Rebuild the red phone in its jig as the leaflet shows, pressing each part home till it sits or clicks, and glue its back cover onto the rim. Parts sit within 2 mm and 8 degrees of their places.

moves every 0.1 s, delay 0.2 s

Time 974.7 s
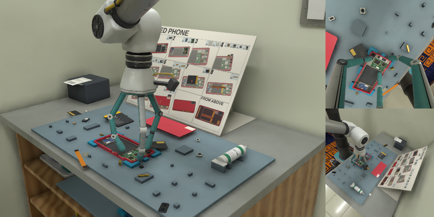C520 R487595431495600495429493430058t500467699i531518700m469518700e518472362

Rt500490501
hold
Rt500489501
R501503501
R501503502499500501500t500489501
R502503503t500488501
R502504503498500501500
R502504503t500487501
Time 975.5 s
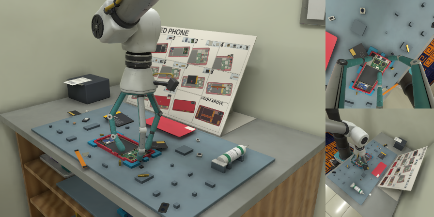C520 R487595431495600495429493430058t500466699i531518700m469518700e518472362

R502504503499499501500t500486502
Rt500484502
R501504502499500501500t500483502
R501504502t500482502
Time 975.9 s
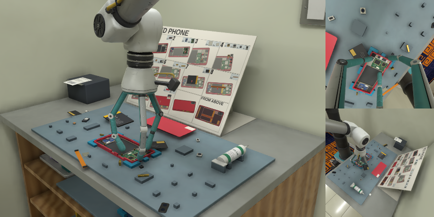C520 R487595431494600494429491430057t500468699i531518700m469518700e518472363

hold
Rt500481502
Rt500480502
Rt500479502
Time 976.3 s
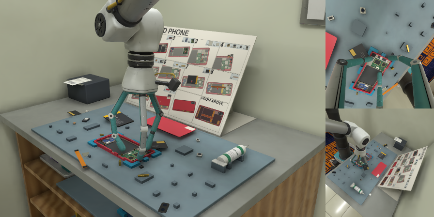C520 R487595431493600493429490430057t500468699i531518700m469518700e518472363

hold
Rt500478503
hold
Rt500477503
Rt500477502
hold
Rt500477502
Rt500476502
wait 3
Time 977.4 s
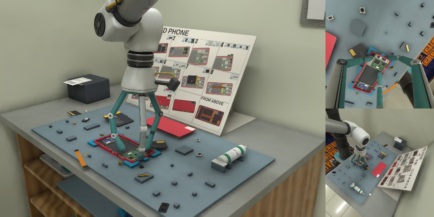C520 R487595431493600493429490431058t500466699i531518700m469518700e518472363

hold
hold
hold
hold
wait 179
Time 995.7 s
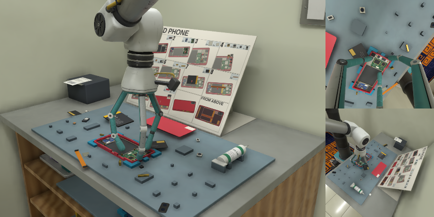C520 R487595431493600493429490430058t500466699i531518700m469518700e518472363

hold
hold
hold
hold
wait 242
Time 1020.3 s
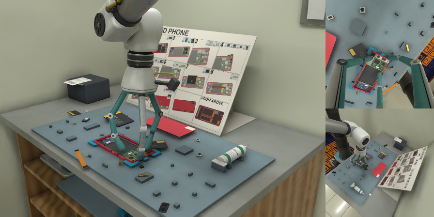C520 R487595431493600493429490430058t500466699i531518700m469518700e518472363

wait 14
R501504501500500500500
R500503500501500499500
R499502498
R499502498502500498500
R499501499
R500501499
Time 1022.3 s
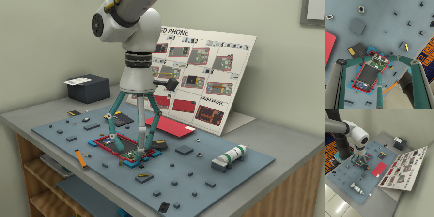C520 R486595430494600494429492430061t500462700i531518700m469518700e518472362

R500500500t500483501
R500500500t500485500
Rt500487500
R501500501t500489500
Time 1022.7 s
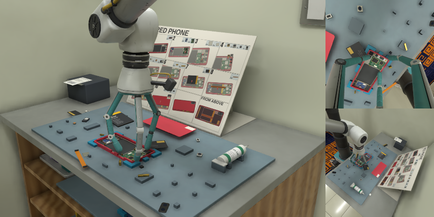C520 R485595429495600495429493430064t500458701i531518700m469518700e518473361

Rt500491500
Rt500492500
Rt500494500
Rt500495500
R501498501t500496500
R501494501t500497500
R502493502500508499500t500492500i504503500m496503500
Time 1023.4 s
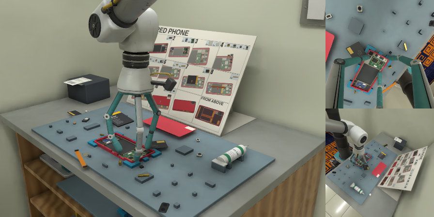C520 R485595429495600495429493430064t500458700i531518700m469518700e518472360

R502495505500524499500t500500499
R502498507500538499500t500504500
R503500509500547500500t500506500e499506500
R504500510500549500500t500504500i501500500
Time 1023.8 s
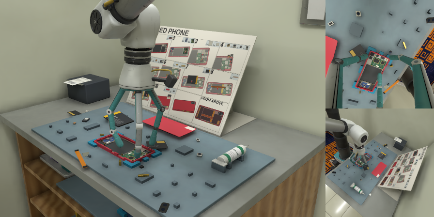C520 R486593431495600496419493441072t500453699i535521700m465520700e518472360

R505501510500550500500
R505500510499550500500
R505500510499551501500
R504500510499551501500
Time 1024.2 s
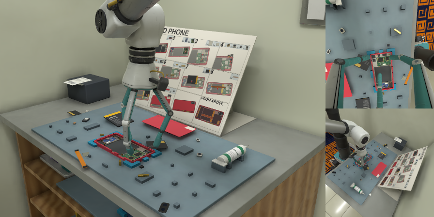C520 R488593434493600499400493493070t500458699i536521700m465521700e518474358

R504501510500551501500e498507500
R504501509499550502500
R505500510499550502500
R505500510499550503500
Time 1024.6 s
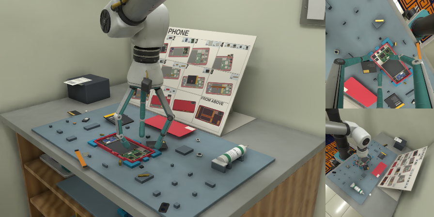C520 R490593438493600502413493549070t500458699i536521700m465521700e517477357

R504501510499550503500
R504500510499550504500
R504500510499550504500e498508501
R505500510499550504500e498507502
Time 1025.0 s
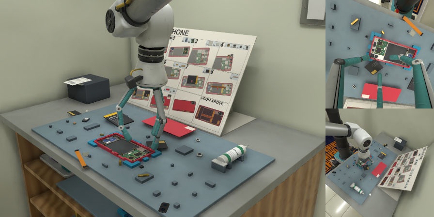C520 R492593442491599505455491589070t500458699i536521700m465521700e516480356

R505501510499550505500e498507502
R503500508499541504500e498507502
R501501504499526503500e499504503
Rt500498500i502501500m497501500
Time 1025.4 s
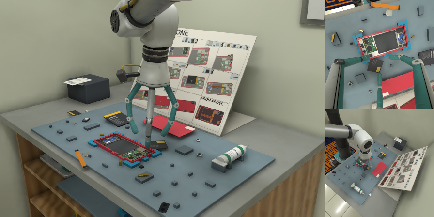C520 R494592445490599509511492599070t500458699i536521700m465521700e516482356

R499502501
R499503500
R498504500
R498504499
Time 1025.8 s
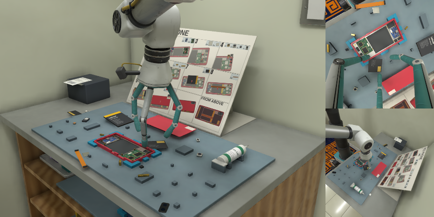C520 R494593446490599510526493596073t500457699i537521700m462521700e515483355

hold
hold
hold
hold
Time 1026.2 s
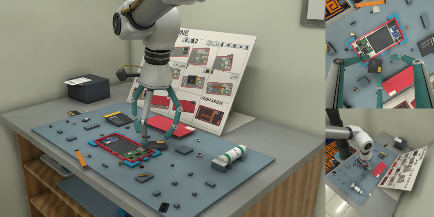C520 R494594446490599510526493596074t500457699i537522700m462521700e515483356

hold
R499501500
R499502500
R499503500
R499504500
hold
R499504499500500499500
R498504499
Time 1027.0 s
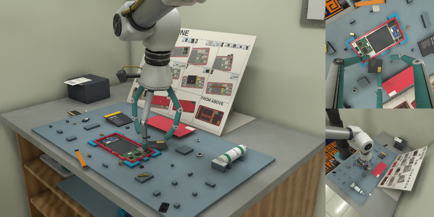C520 R495594446490599510526493596074t500457699i537522700m462521700e515484356

R498504499
R498504500
R499503500
hold
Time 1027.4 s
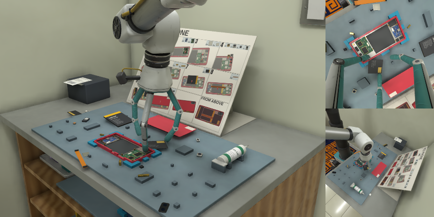C520 R495596446491599510526493596074t500457699i537522700m462521700e515484356

hold
R498501499
hold
hold
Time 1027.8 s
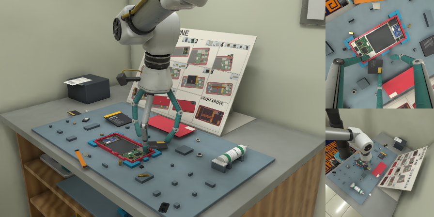C520 R495596446491599510526493596074t500457699i537522700m462521700e515485356

hold
Rt500499500
hold
hold
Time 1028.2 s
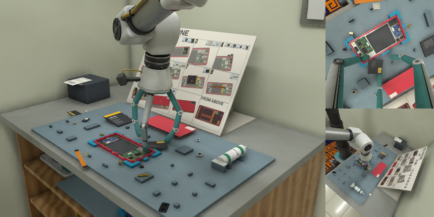C520 R495596446491599510526493596074t500457699i537522700m462521700e515485356

hold
R498501500t500502501i497499500m503499500
Rt500505500i496497500m505498500
Ri496497500
Rt500505500i496498500m505497500
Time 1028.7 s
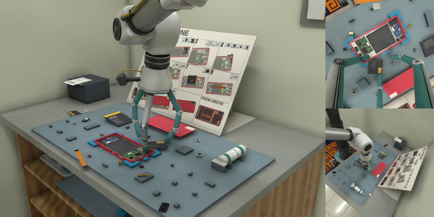C520 R495596446491599510526493596072t500458700i536521700m463521700e515485356

R498501500501500500500t500509499i489494498m511493498
Rt500518496i478488494m522487494
Rt500525494i472484491m531481490
Rt500518496i487492496m524484493
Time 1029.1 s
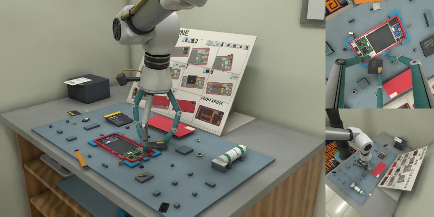C520 R495596446491599510526493596059t500462699i526515698m466521700e515485356

Rt500510498i505502502m516486496
Rt500505499i515509505m511488497
Rt500503500i515509504m507490498
Rt500502501i511507503m505493499
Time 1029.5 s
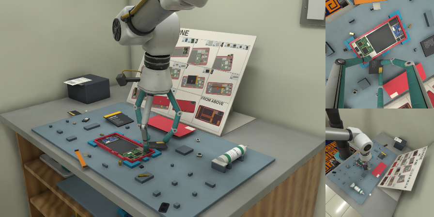C520 R495596446491599510527493596047t500464698i513507695m467522700e515485356

Rt500502501i508505502m504495499
Rt500505500i502501501m506495499
Rt500509499i496497499m511493498
Rt500511498i492495498m513491497
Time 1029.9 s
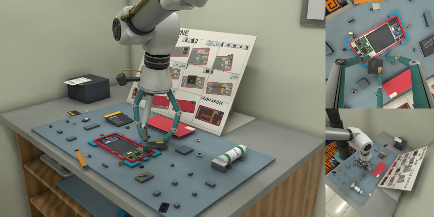C520 R495596446491599510526492596060t500461700i527516699m466520700e515485356

Rt500510498i494497498
Rt500507499i501501500m509493498
Rt500504499i506503501m506494498
Rt500502500i507504502m504495499
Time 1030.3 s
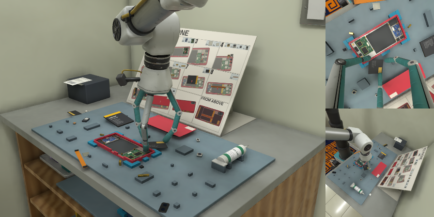C520 R495596446491599510526492596054t500462699i520512697m467521700e515485356

Rt500502500i506503501m503496499
R498501499501500499500t500507499i498499499m509493498
R498502499501500498500t500512498i490495498m515490497
R498502499502500498500t500518496i484491495m522486494
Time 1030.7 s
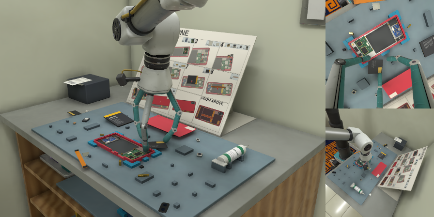C520 R495596446491599510526492596061t500461699i528516698m466520699e515485356

R498502499503500497500t500516497i489493497m521486495
R497502500503500497500t500514498i497498500m518486496
R497502500504499497500t500510500i506503503m513488498
R497502500503499497500t500507500i509505503m510490498
